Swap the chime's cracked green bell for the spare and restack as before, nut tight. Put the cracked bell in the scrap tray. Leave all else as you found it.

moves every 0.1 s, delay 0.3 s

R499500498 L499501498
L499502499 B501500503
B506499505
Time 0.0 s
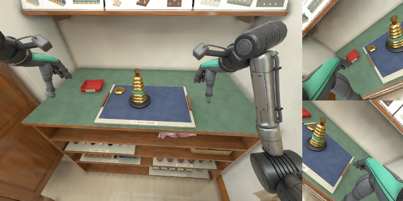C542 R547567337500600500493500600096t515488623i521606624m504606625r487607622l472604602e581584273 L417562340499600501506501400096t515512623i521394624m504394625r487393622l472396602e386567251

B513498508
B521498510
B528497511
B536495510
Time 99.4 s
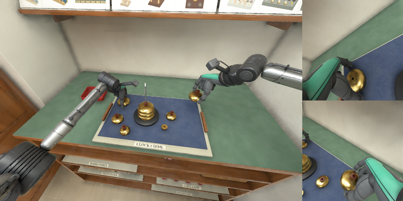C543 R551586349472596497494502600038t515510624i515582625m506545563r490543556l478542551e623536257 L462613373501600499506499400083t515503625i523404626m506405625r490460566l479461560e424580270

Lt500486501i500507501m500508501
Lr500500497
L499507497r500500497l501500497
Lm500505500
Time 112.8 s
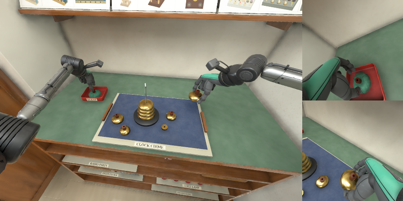C543 R551586349472596497494502600038t515510624i515582625m506545563r490543556l478542551e623536257 L414603391500600500534500406045t515484624i524423626m506423625r490460566l479461560e419561279

hold
L500505494t500495500i500506500m500505500
L501513494
L501518494t500495500i500506500m500505500
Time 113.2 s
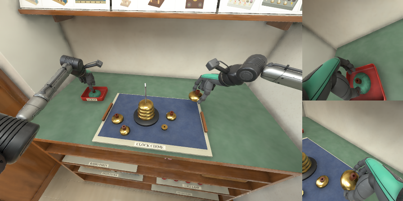C543 R551586349472596497494502600038t515510624i515582625m506545563r490543556l478542551e623536257 L414603392501600501533500406045t515484624i524423626m506423625r490460566l479461560e419561279

L501516494t500496500m500504500
L501509494t500494499i500505499m500503499r500500499l500500499
Lt500499500i500501500m500502500r499500500l501500500
L501500494500500500500t500495499i500503499m500503499r500500499l500500499
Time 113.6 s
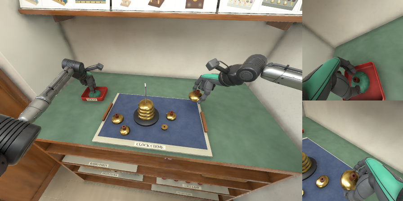C543 R551586349472596497494502600038t515510624i515582625m506545563r490543556l478542551e623536257 L414608391501600501533500406036t515479624i524429626m506428625r490460566l479461560e419563279

Lt499501500i500498500m500500501r500500501l500500501
L502498494
hold
Lm500499500l501500500
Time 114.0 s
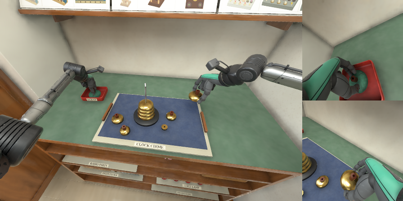C543 R551586349472596497494501600038t515510624i515582625m506545563r490543556l478542551e623536257 L414611391501600500533500406029t515476624i524432625m506431625r490460566l479461559e420563279

Lt500498500i500502500m500503500
Lt500493500i500508500m500509500
Lt500489500i500511500m500512500
Lt500490501i500510500m500505500
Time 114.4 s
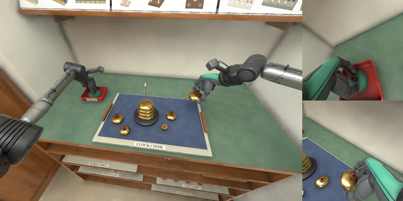C543 R551586349472596497494501600038t515510624i515582625m506545563r490543556l478542551e623536257 L414611391501600500533500406030t515476624i524430625m506431625r490460567l479461560e420563279

Lt500497500i500505500m500505500
Lt500501500i500501500m500501500r500500499
Lt501497499i499503499m500504499l500500499
Lt501492497i499505498m500504498r500500497l500500497
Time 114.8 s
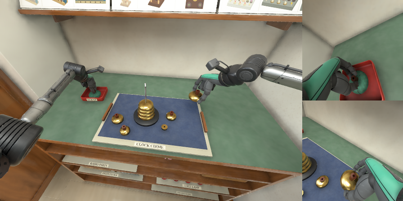C543 R551586349472596497494501600038t515510624i515582625m506545563r490543556l478542551e623536257 L414610391501600500533500406013t515467625i524439626m506440625r490460567l479461560e420563279

Lt501489497i499506498r500500497
Lr500500497
Lt501490497i499507498m499505498r500500497l501500497
Lr500500497
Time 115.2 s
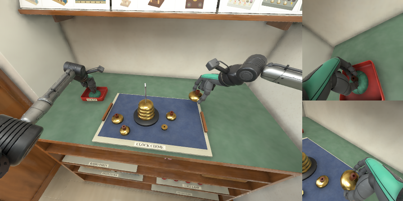C543 R551586349472596497494502600038t515510624i515582625m506545563r490543556l478542551e622536257 L414610391501600500533500406011t515467624i524440625m507442625r490460565l479461558e420563279

Lr500500497
Lt500491497r500500497l500500498
L502495494
L501488494i498507498r500499497l500500498
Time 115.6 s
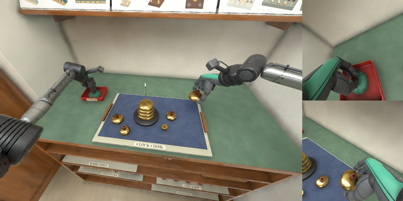C543 R551586349472596497494501600038t515510624i515582625m506545563r490543556l478542551e623536257 L414610391501600500533500406009t516465624i524441625m506442625r490460561l479461555e420563279

L502475495
L505461494
L515455490501502500500i499506498r499499499l500499499e502482508
L528459482501505500500
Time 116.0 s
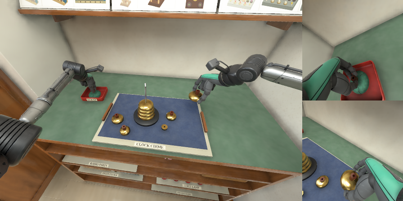C543 R551586349472596497494502600038t515510624i515582625m506545563r490543556l478542551e623536257 L414608391501600500533500406009t515465624i524441625m506442625r490460558l479461553e420563278

L537469476500508500500
L542477473500509499500t500491497r500499499l500499499
L545479473500509499500
L545480473500509499500
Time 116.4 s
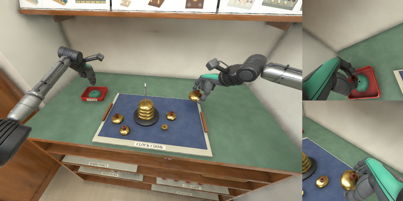C543 R551586349472596497494502600038t515510624i515582625m506545563r490543556l478542551e623536257 L421592387500600501529501404009t515466624i524441625m506442625r490459557l478460552e415561277

L546480473499509499500
L546480472499509499500
L546480472499509500500
L545480472500510500500
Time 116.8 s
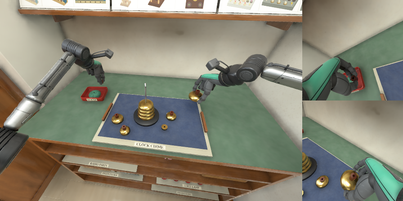C543 R551586349472596497494502600038t515510624i515582625m506545563r490543556l478542551e623536257 L439584377500600502517502401009t515466623i524441625m506442625r490458556l478459551e413565274

L546479473500510500500
L546480472499509499500
L546480472499509499500e519492512
L546479473500509500500
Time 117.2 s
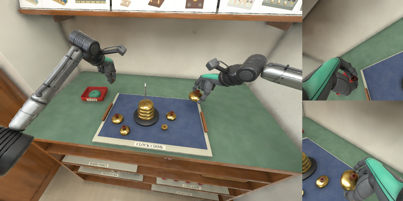C543 R551586349472596497494502600038t515510624i515582625m506545563r490543556l478542551e623536257 L457575367500600502504502400009t515466623i524441625m506442625r490458556l478459551e415566274

L545478473500509500500
L545480472499509500500
L540482475500509500500t499491498m501504499r500499500l500499500
L532486480500507500500
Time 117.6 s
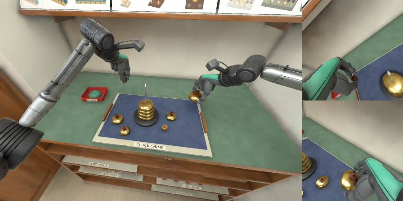C543 R551586349472596497494501600038t515510624i515582625m506545563r490543556l478542551e623536257 L475567357500600502492502400009t515466623i524441625m506442625r490458556l478459551e420565278

L521491487500504499500
Rt501529495i503472494 L509496493
L502499497
hold
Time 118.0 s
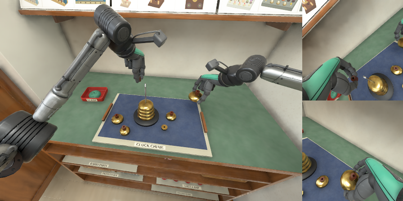C543 R551586349472596497494502600038t515510624i515582625m506545563r490543556l478542551e622536257 L490561348500600502481502402009t514466624i524442625m507442626r490457556l478458551e427563281

hold
L507501497
L513502496
L512505496
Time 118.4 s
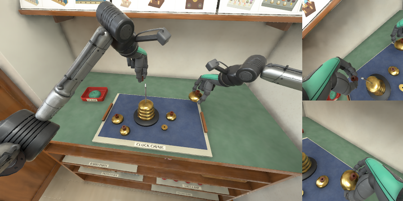C543 R551586349472596497494502600038t514510624i515582625m506545563r490543556l478542551e623536257 L492560347501600501481502402009t514466624i524442625m507442626r490457556l478458551e429562282

L506508497
L501510497
L500510498
Lt501490497
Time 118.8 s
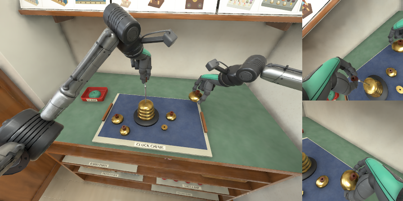C543 R551586349472596497494501600038t514510624i515582625m506545563r490543556l478542551e622536257 L495561347501600501481502402009t514466624i524442625m507442626r490457556l478458551e431563283

L500504498
hold
Rt504528496i503472495
hold
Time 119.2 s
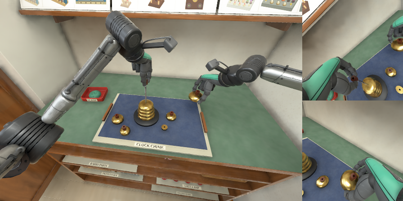C543 R551586350472596497494501600038t514510624i515582625m506545563r490543556l478542551e623536257 L496563347501600502481502402009t514466624i524442625m507442625r490457556l478458551e431564282

L499501498
Rt502529495 L499498498
Rt502530495i502471494 L500497499
Rt502532494i502470493
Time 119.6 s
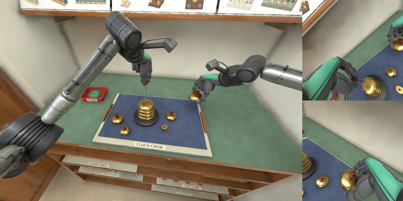C543 R551586350472596497494501600038t515510624i516582625m506545563r490543556l478542551e623536257 L496563347501600502481502402009t514466624i524442625m507442625r490457556l478458551e431564282

Rt503532494i502469493 L500499498
hold
Rt503531494i504470494
Rt502529495i504472495
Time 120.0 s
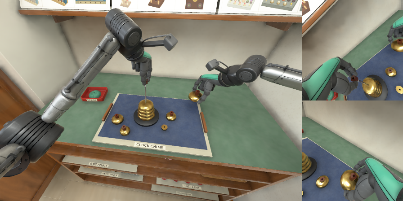C543 R551586349472596497494502600038t515510624i515582625m506545563r490543556l478542551e622536257 L496563347501600501481502402009t514466624i524442625m507442626r490457556l478458551e431564282

hold
Ri502473495
Ri502472494 L500503498
L500506498
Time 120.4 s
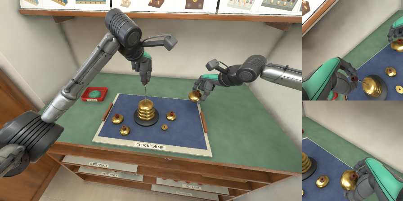C543 R551586349472596497494502600038t515510624i515582625m506545563r490543556l478542551e623536257 L496563347501600501481502402009t514466624i524442625m507442626r490457556l478458551e431564282

Lt502490497
hold
hold
Rt502527495i504473495
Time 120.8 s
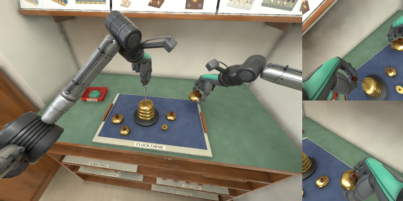C543 R551586349472596497494501600038t515510624i514582625m506545563r490543556l478542551e623536257 L496564347501600502481502402009t514466624i524442625m507442626r490457556l478458551e431564282

hold
L500505498
L500512498
L500519498499501497500
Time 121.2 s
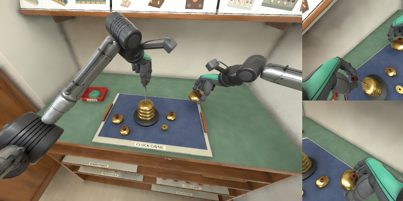C543 R551586349472596497494502600038t515510624i515582625m506545563r490543556l478542551e623536257 L496564347501600501481502402009t515466624i524442625m507442626r490457556l478458551e431565282

L499521498498501492500
L498525498497500487500
L497530499496500484500
Rt502526496i502474495 L497528500497500484500t500497499m499503499
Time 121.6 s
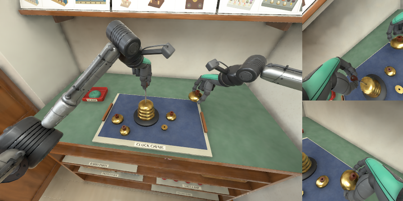C543 R551586349472596497494501600038t515510624i516582625m506545563r490543556l478542551e622536257 L496568347504600501480502402009t515466624i524442625m507442625r490457556l478458551e430567280

L497524499498500487500t499499499e492516486
L498521499499500491500t499497499
L499522499
L500523498t500496499m500502499
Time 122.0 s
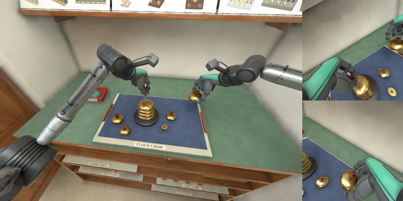C543 R551586349472596497494502600038t515510624i516582625m506545563r490543556l478542551e623536257 L495579347524597496480501402000t516460622i523447624m506446624r490457556l478458551e426577273

L500520498t501495499i500502500
L500513499t500498499i500501500
L500507499t500501500i500501500m500498501
Lt500502500i500499500m500497501
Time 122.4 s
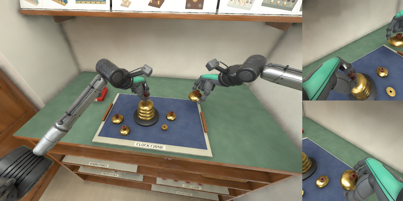C543 R551586349472596497494501600038t515510624i516582625m506545563r490543556l478542551e623536257 L495587347530595496480502402000t516459622i523446624m506448623r490457556l478458551e423581268

Lt500502500i500498500m500496501
Lt500503500i500497500m500496501
Lt500503500i500496500m500496501
Lt500511501i500490500m500485501r500501502l501502502
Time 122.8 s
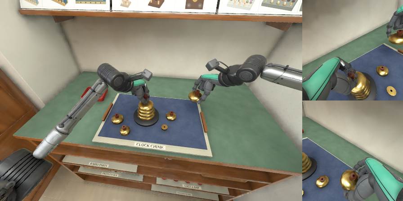C543 R551586349472596497494501600038t515510624i516582625m506545563r490543556l478542551e623536257 L495590347530595496480502402000t516461622i523446624m506447623r490457556l478458551e422583267

Lt500511502i500489501m500482502r500502506l500501503
Li500490501m501482501r500501505l501502505
Lt499505501m501487501r500501503l500501503
Lm501499500r500500502l501502504
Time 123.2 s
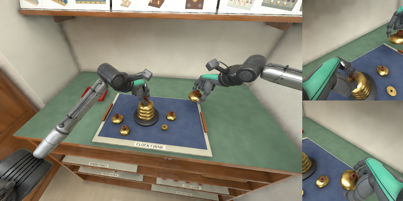C543 R551586349472596497494501600038t515510624i516582625m506545563r490543556l478542551e623536257 L495589347530595496480502402014t516468623i523439624m506439624r490458557l478459552e422583267

Lt500502500m500505500r500500502
Lr500500502l501501503
Lt500501500r500500502
Lr500500502
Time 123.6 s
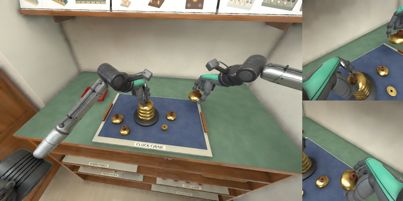C543 R551586349472596497494502600038t515510624i516582625m506545563r490543556l478542551e623536257 L495589347530595496480502402031t515474624i523431625m507425625r490459562l478461557e422583267

Ll500499501
Rt503527496 Lr500501501
R498499498 L498499499r500501501
R489495498500499500500 L487494501
R478489499500497500500 L474490503t500504500i500496500m500497500
R465483499500494500500 L461488504500500501500t500509500i500490500m500491500
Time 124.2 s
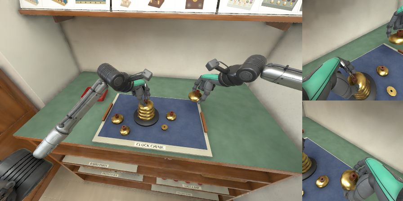C543 R551586349472596497494502600038t515510624i516582625m506545563r490543556l478542551e623536257 L495589347530595496480502402030t515475624i523431625m506430625r490459565l479461559e422583267

R457479499501493500500 L454493503500501503500t500514500i500485500m500486500
R454478499501493500500e475493536 L454507497501503508500t500517500i500483500m500484500
R454477499500493500500e472491536 L457522490502504512500
R455477499500492500500t503528496i502473495e470492535 L460532486503504515500
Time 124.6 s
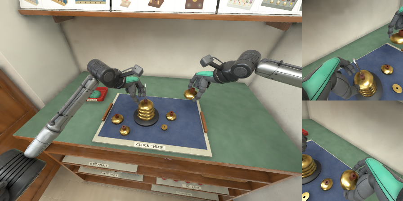C543 R543582350472596496490502599038t516510624i516582625m506545563r490543556l478542551e620535261 L486586349529596496480502402036t515479624i523428625m506427625r490460566l479461560e418581266

R455476499500492501500e467492534 L461532486504504515500
R455478498500493501500e466492532 L468529487503504512500
R457479499501493500500t502529495i502472494 L475521490502503509500
R464483498501494500500t502530495i503471494 L487513493500502505500
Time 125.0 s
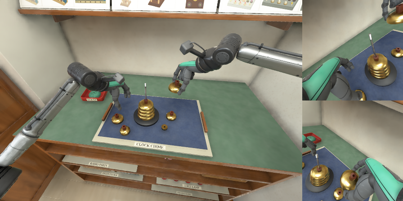C543 R525573350472596493480501598038t516510624i516582625m506545563r490543556l478542551e612531272 L468592346515599498476501403068t515495624i523411625m506412625r490460566l479461560e407580259

R474487499500496501500
R487493498500498501500 L500501498500500501500
hold
Rt501531494i502470493
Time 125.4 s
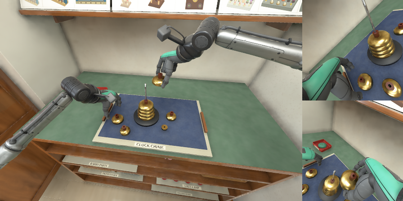C543 R508565350473596491470501595038t517510624i514582625m506545563r490543556l478542551e602528281 L457602343502600500471501404069t515496624i523411625m506412625r490460566l479461560e401580251

hold
L500500499
R494500496t501530494i504471494 L503505498
R483500493t501529495i504472495 L507513495
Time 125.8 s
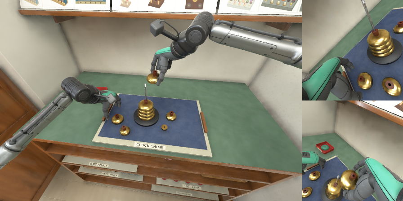C543 R505563350472596490468501595038t517510624i515582625m506545563r490543556l478542551e599527283 L457602343501600500471500404069t515496624i523411625m506412625r490460566l479461560e400580251

R476503491t501528495i504473495 L509521493
R477508491t501527496i503474496 L507525494
R484514493 L503523496
R493517496t501526496 L501517497
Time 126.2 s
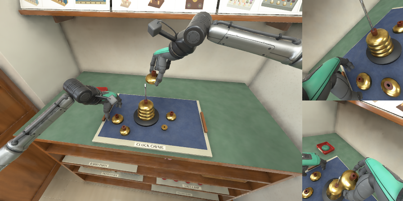C543 R502563349472596490468501595038t516510624i514582625m506545563r490543556l478542551e598527284 L458604342500600500471500404069t515496624i523411625m506412625r490460566l479461560e401581251

R498517498e491506506 L501511498
R501515498t501528495i503472494 L501509498
R500510498 L500507499
L499505498m500499501
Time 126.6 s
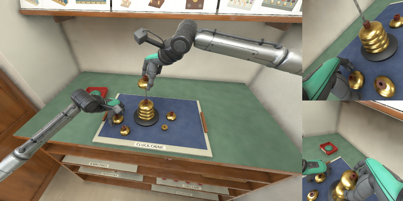C543 R495568347473596490468501595038t515510624i515582625m506545563r490543556l478542551e594528286 L460612341501600500471500404069t515496624i523411625m506412625r490460566l479461560e402583249

hold
Lm500498501
hold
hold
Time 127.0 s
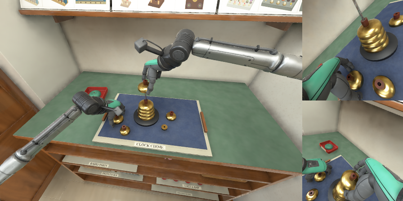C543 R495572347472596490468501595038t515510624i515582625m506545563r490543556l478542551e594529286 L461614342501600501471501404069t515496624i523411625m506412624r490460566l479461560e402584248

Rt502527496i503473495 Lt500499500m500497501
R500505498 L499506498
R500513499 L499507498
R500524499 L499508498t500493500i500507500m500505501
R500532499 Lt500488500i500512500m500511500
R501542499t501529495i503473495 Lt500487500i500513500m500512500
R500539499500500499500t499520497i502480497 Lt500487500i500511500
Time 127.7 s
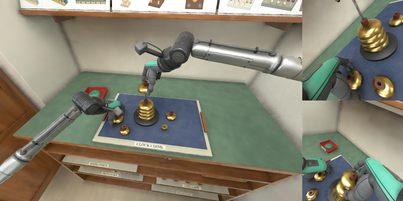C543 R495574347472596490468500595038t515510624i515582625m506545563r490543556l478542551e594530286 L461614342501600501471501404069t515496624i523411625m506412625r490460566l479461560e402584248

R501531498t499514498i501488499e491513505 L499509497499500500500t500487500i500499500m500512500
R501522498t498509499i500492500 Lt500498500i500499500m500508500
R500512499t499505500i500496500 Lt501488500i500505500m500502500r500500499l500500499
Rt501500500i500499500 Lt501478498i499512499m499506499r500500497l500500497
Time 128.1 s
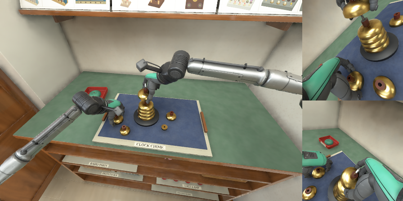C543 R495587347473596490468501595032t516514624i516577625m506545563r490543556l478542551e594536287 L461614342501600501471501404059t515493624i524423625m507415625r490460566l479461560e402584248

R501503498t501500500i500499500 Lt502469495i499516497m499510497
Rt501499500i501500500 Lr500500497l501500497
Rt500499500i501500500 Lt502469494i498519496m500511497r500500497l501499498
Rt500498500i501500500 Lt502469494l501499498
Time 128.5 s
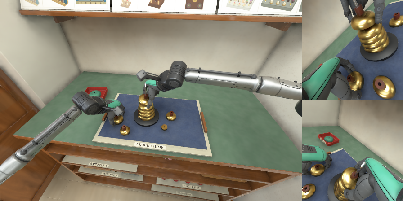C543 R495593347473596490468501595035t515512625i516580625m506545563r490543556l478542551e594538287 L461614342501600501471501404054t515491624i524422626m506421625r490460565l479461559e402584249

Rt500493500i500507500m500499504r500498504l500499503 Li498519497m500511498r500500497l500499498
Rt499490500i499513500m500499506r500499503
Ri499513500r500498507l501498506 Lt503468494m500512498r500499497l500500498
Ri499507500m500500506r500500504l501499503
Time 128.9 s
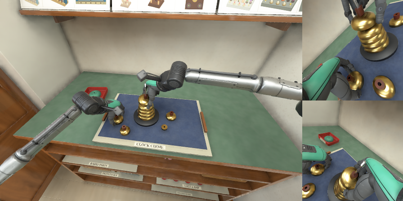C543 R495593347473596490468501595038t516511625i516582625m506545563r490543556l478542551e594538287 L461614342501600501471501404051t515489624i524423625m506423624r490460561l479460555e402584249

Ri499500500m500500505r500500504l500500502 Li498519496l500499498
Ri500497500m500500505r500500502l500500502 Lr499499498l500499498
Rr500500502 L499506497
Rr500500502 L499502497
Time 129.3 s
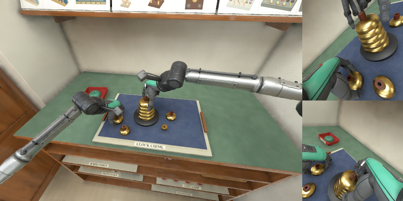C543 R495593347473596490468501595053t515501625i515596625m506544569r490541562l478540556e594538287 L461614342502600501471502404051t515489624i524424626m506423625r491459558l479460553e402584249

Rr500500502l501500502 L499498498r500498499
Rr500499501 L499494498
Rr500499501 L499492498
Rl500499501 L500494498
